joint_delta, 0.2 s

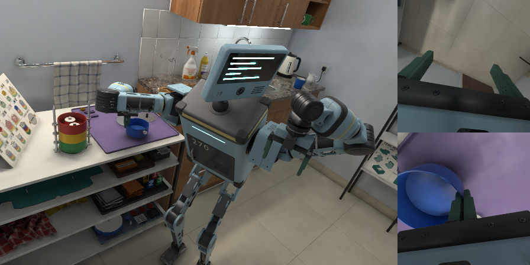R joints 127 23 100 137 -85 -75 -31, 92 -542 64, 0 0 -100, 78 -63 0, 3. L joints 31 123 40 113 -41 109 -137, 305 341 426, 0 0 -100, 0 100 0, 110. Torso joints 386. Base. Camera 1134 427 921, -78 -38 -50, -53 82 20

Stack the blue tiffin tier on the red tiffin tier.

R524460421492425465495497 B500500500
